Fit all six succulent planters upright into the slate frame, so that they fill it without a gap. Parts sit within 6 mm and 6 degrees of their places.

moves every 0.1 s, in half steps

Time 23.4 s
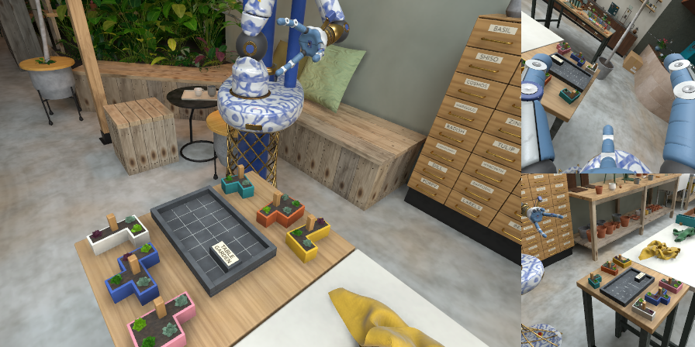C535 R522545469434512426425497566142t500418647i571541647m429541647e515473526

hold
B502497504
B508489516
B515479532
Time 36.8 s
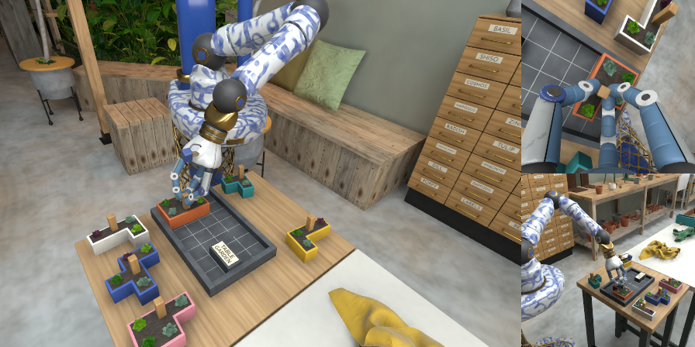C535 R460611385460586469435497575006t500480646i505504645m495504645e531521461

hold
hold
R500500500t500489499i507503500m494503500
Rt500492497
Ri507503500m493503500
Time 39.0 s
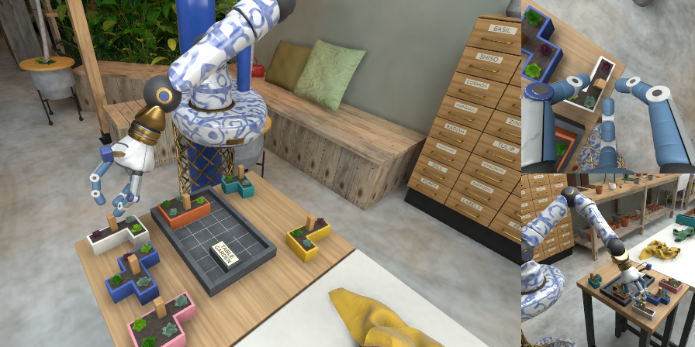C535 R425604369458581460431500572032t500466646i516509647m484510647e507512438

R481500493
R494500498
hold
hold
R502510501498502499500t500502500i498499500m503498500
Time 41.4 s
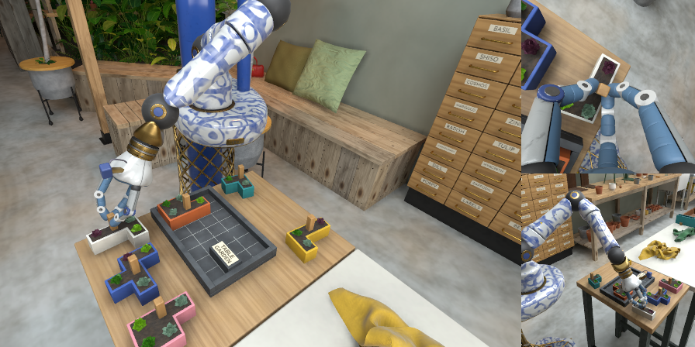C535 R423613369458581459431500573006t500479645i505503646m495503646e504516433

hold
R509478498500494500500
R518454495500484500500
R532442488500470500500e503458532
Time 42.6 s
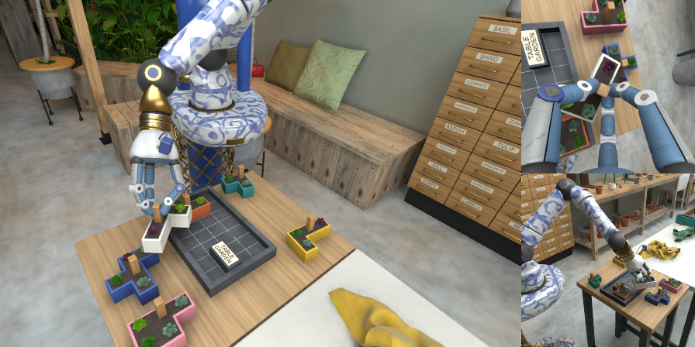C535 R453597357504582443400501495006t500479645i505503646m495503646e501502441

R558506477501446498500
R558506477501446496500
R557508475501448496500e485522471
R555510476502452499500
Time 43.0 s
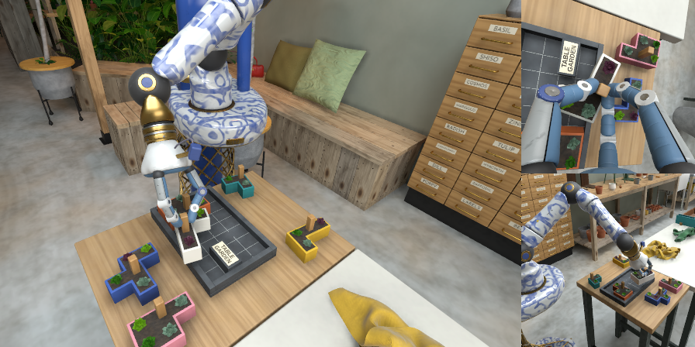C535 R467599352527582450410502456006t500479645i505503646m495503646e497505436

R550510479502456499500
R535510485501466498500
R524508490501478498500
R514504496500488500500
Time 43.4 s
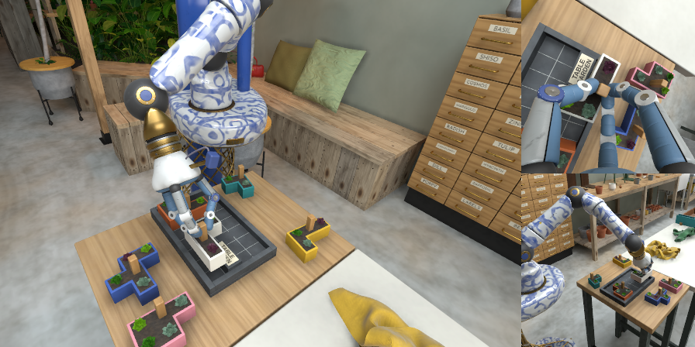C535 R474601349538583458423503437006t500479645i505503646m495503646e495510432

hold
hold
R498498501501502498500
R498500499
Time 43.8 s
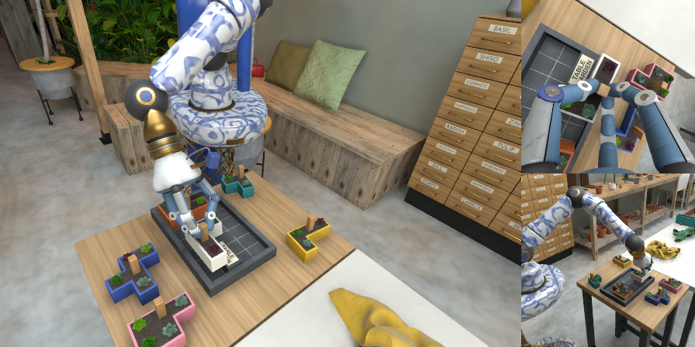C535 R474601349538582458423503437006t500479645i505503646m495503646e494510431

R500504500499500502500
R500510500501500504500
R500516500501500504500
R498522501
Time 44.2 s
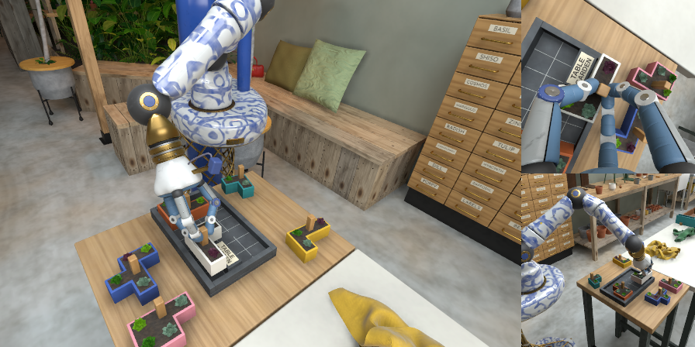C535 R474604349536583458423501436006t500479645i505503646m495503646e495511431

R499526502
R500526500
R500524500
R499520502e504516493
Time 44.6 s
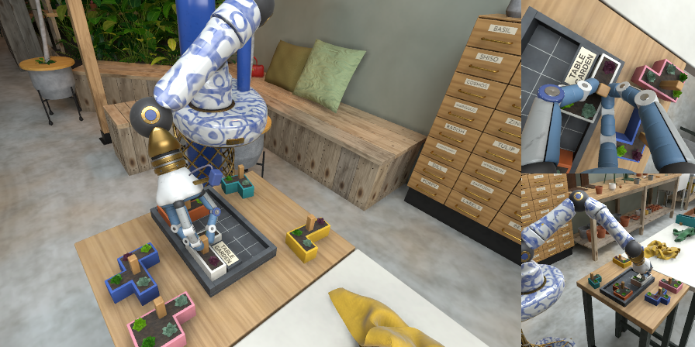C535 R474610349536583458423501436006t500479645i505503646m495503646e495514429

R499510502
hold
R499500502
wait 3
Rt500488500i506504500m495503500
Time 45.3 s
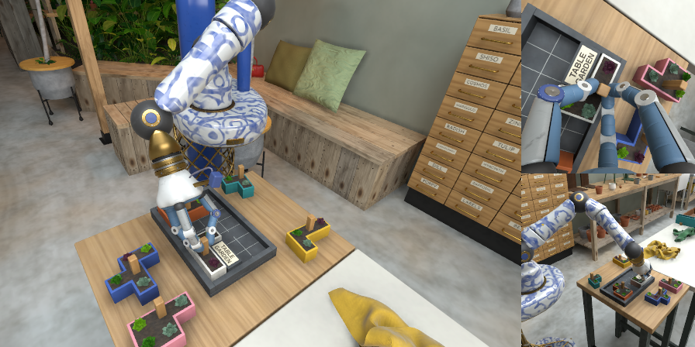C535 R474611349536583458423501436006t500479645i505503646m495503646e496515428

Rt500490498m494504500
Rt500492497i506504500m494504500
R500500500t500490499i508505501m493504500
Rt500495502i507504501m492504501
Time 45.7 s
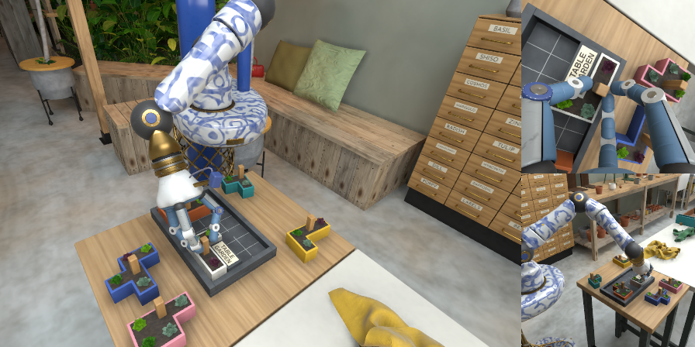C535 R474611349536583458423501436022t500468643i511506646m489506646e496515428

Rt500498503i505503501
hold
hold
hold
hold
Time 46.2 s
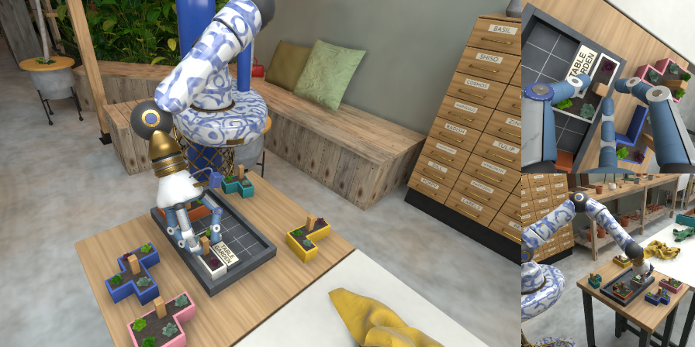C535 R474611349536583458423501436032t500466646i516509646m483509647e496515428

R496478499
R491454495
R470442489498500499500
R443448482498498499500
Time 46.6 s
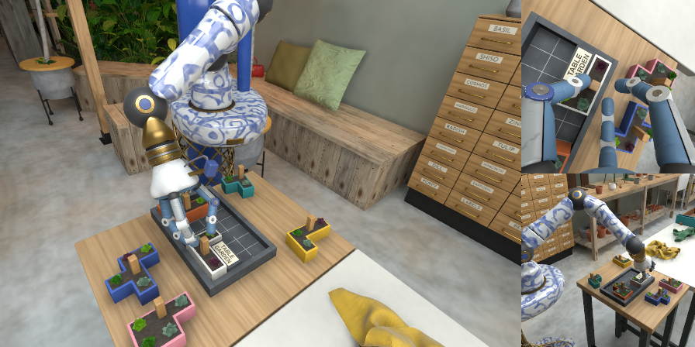C535 R471603348536583457423501436032t500466646i516509646m483509647e493511430

R420472473497496497500e446512470
R407498470497496497500e435532457
R407514468497496497500e429538457
R416518472497498497500e434540463
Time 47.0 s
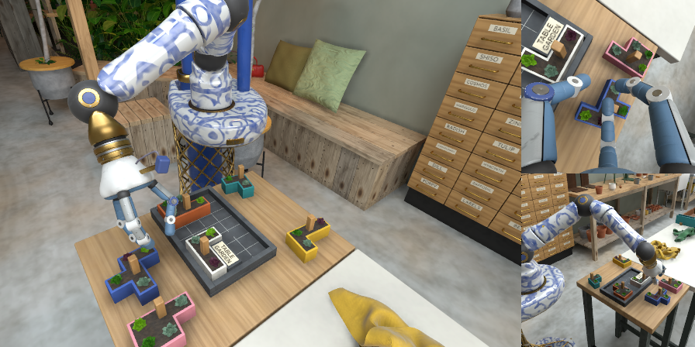C535 R452601341539582457425501434032t500466646i516509646m483509647e480517422

R439520481496498499500
R463518490
R483510495498500499500
hold
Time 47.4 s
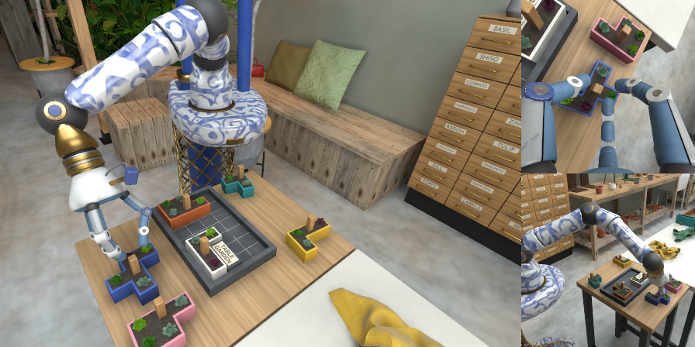C535 R443604338540581456426501433032t500466646i516509646m483509647e472522418

hold
hold
R502510501t500504500i496498500m505498500
R502522501
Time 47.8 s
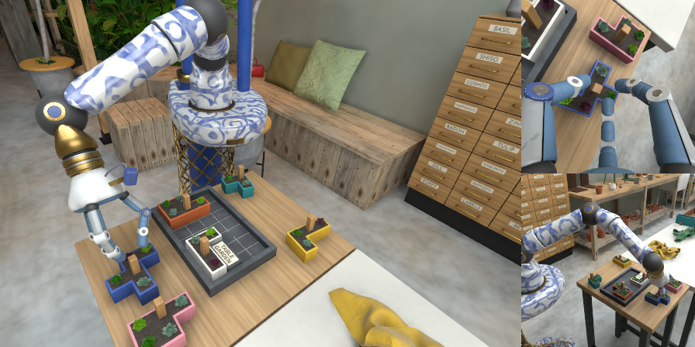C535 R443605338540581456426500433031t500467646i516509647m484509647e472522417

R500530500i496498500m505498500
R500534500t500504501i496498500m505497500
R500528500499500502500t500504501i496498500m505497500
R500518500t500504500i496498500m505497499
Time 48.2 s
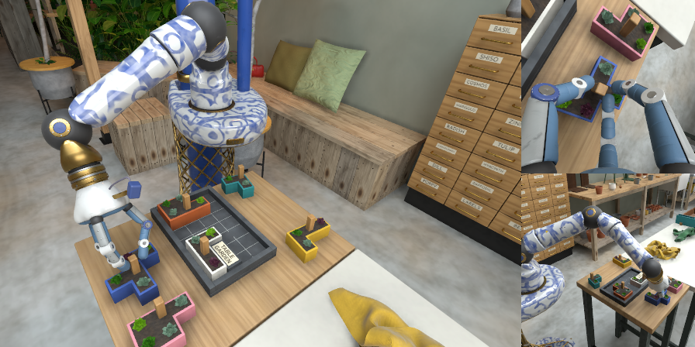C535 R443612338539581456426500433019t500472647i511507647m490506647e471525416

Rt500506500i496497500m505497500
R500502500t500506500i496497500m505497500
Rt500505500i495497500
Rt500502499i498499499m502499499
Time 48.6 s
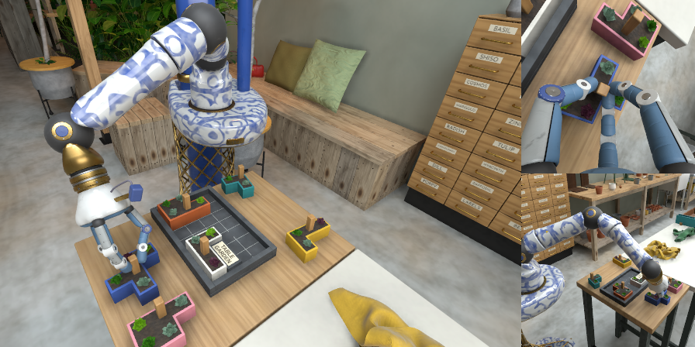C535 R443613338539581456426500433010t500477648i508504648m494504648e471526416

R500500500t500510495i488493492m512493491
Rt500519491i478488483m522487482
Rt500524487i472484476m528484475
Rt500523488i473485477
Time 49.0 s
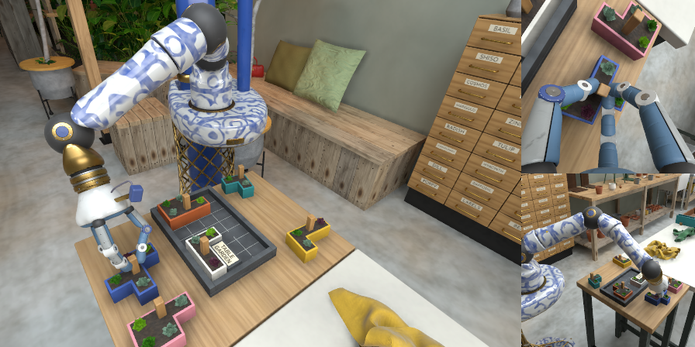C535 R443613338539581456426500433006t500479646i506503646m495503646e471526416

R499494502t500523488
R505474505500506500500
R511450512500514500500e533460522
R524432525502528501500e559438540
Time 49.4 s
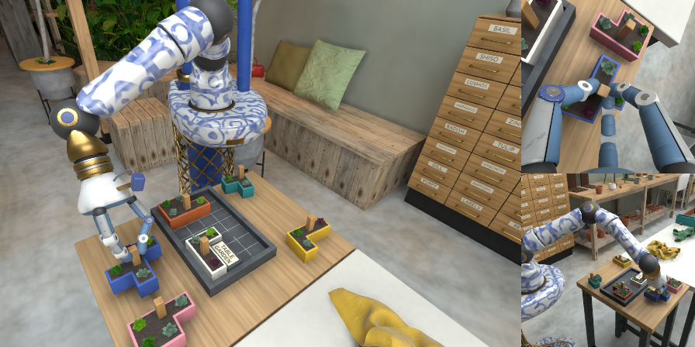C535 R445606340535581453420500440006t500479646i505503646m495503646e475522418

R535424539502542501500e579422560
R541430545502550501500
R545440548502554501500
R544450550502556501500
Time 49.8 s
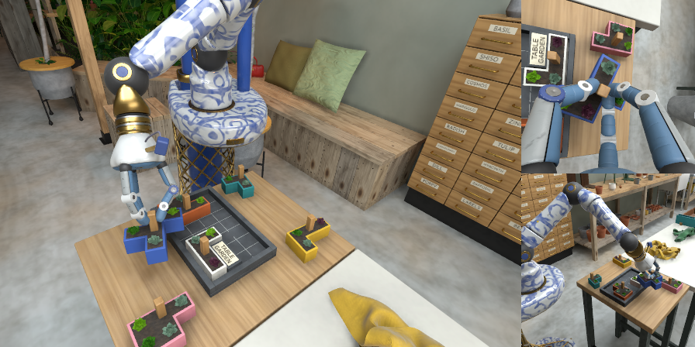C535 R453592350515581444403500474006t500479646i505503646m495503646e492505434

R546458550502556501500e579458589
R547466548502554501500e579476587
R547474547502556501500e576492584
R545482546502556501500e582514577
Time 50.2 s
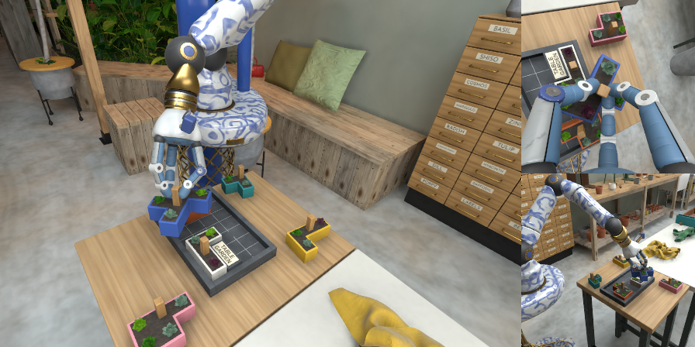C535 R463586360492582443401501516006t500479646i505503646m495503646e509498453

R546486544502556501500e594544570
R546492544502556501500e602572564
R546498544499556502500
R546504544499556502500
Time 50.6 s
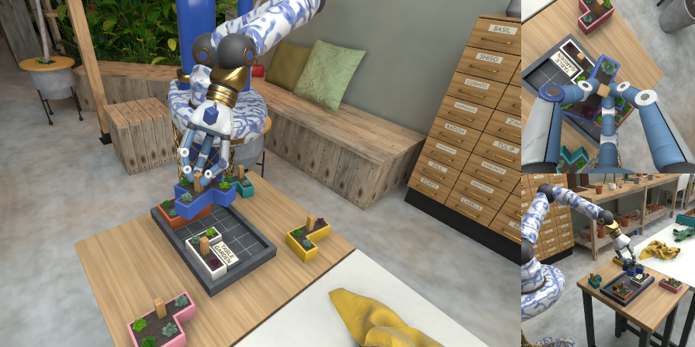C535 R472585371469582452416501555006t500479646i505503646m495503646e529512468

R544512544502554501500
R534540535502544501500
R523564523502532501500
R511564513
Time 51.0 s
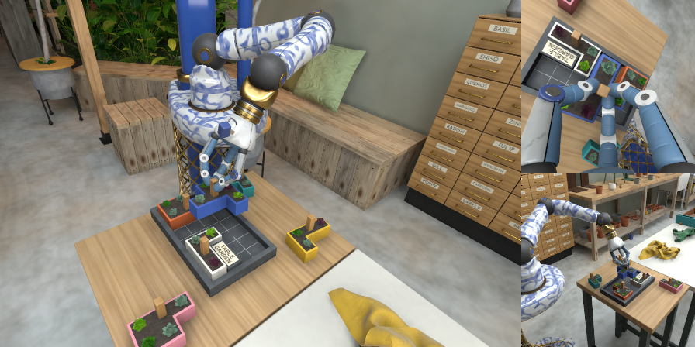C535 R478595377457582464436500577006t500479646i505503646m495503646e540531473

R505546505500504500500e509534498
R499522502
hold
hold
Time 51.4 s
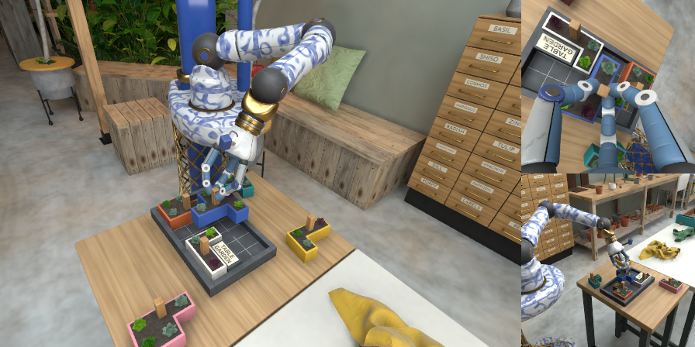C535 R478600378456582464436500577006t500479646i505503646m495503646e541536473

hold
R501504498501504498500
R499512496502508499500
R499520496
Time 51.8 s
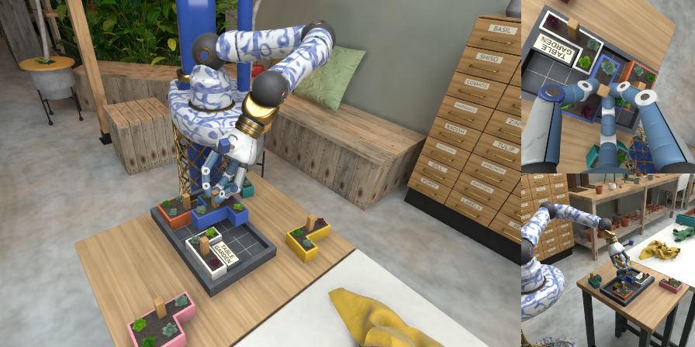C535 R478602377455583466439500579006t500479646i505503646m495503646e541537472

R500524500
R501526502
R500528500
R500528500
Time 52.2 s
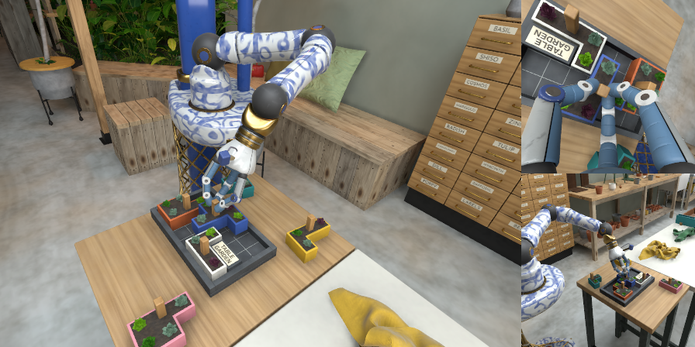C535 R478608377455583466439500579006t500479646i505503646m495503646e541540470

R499524502
R499512502
hold
hold
R500500500t500488500i506504500m494503500
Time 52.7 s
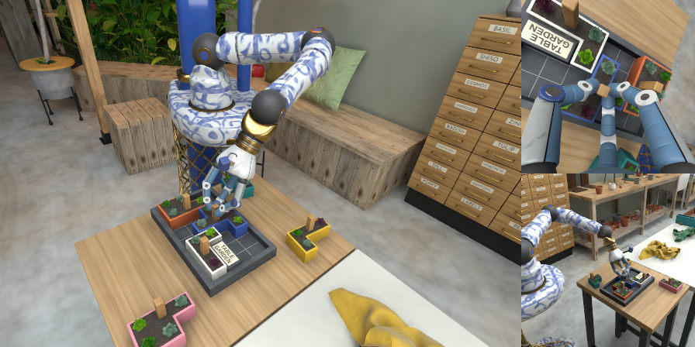C535 R478611377456583466439500579006t500479646i506503646m495503646e541541470

Rt500490498
Rt500492497i506504500m494503500
Rt500490499i508505501m493504500
Rt500495502m492504501
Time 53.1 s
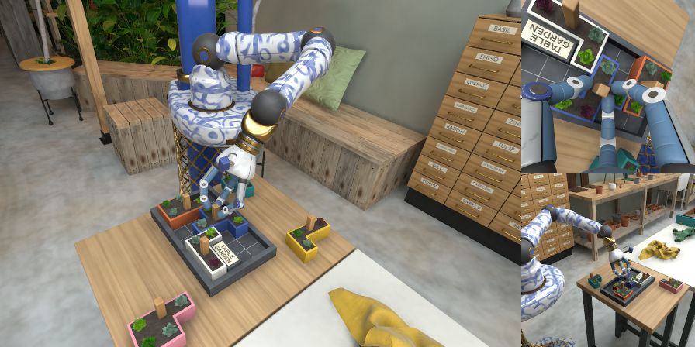C535 R478611377456583466439500579025t500467644i513508646m489507646e541541470

Rt500497503
Rm496502501
hold
hold
R500474500
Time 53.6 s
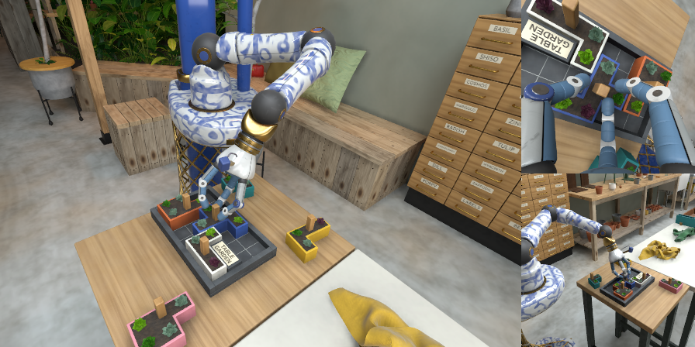C535 R478611377456583466439500579032t500466646i516510646m484509646e541541470

R499446496
R493426479e492474492
R488420455499500502500
R478448425497500503500
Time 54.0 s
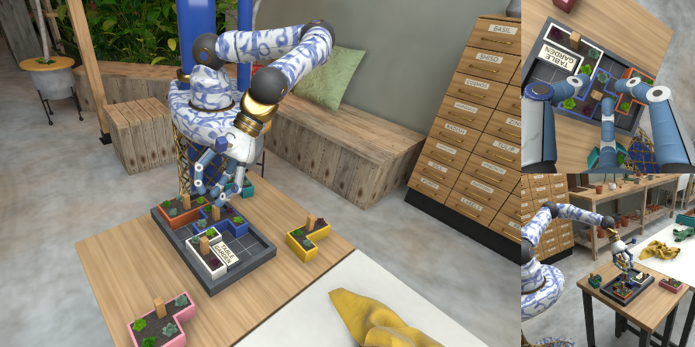C535 R477596372455583466439500579032t500466646i516510646m484509646e539536467

R470482400
R469504387497500503500
R468514387
R469520389495500503500e443540409
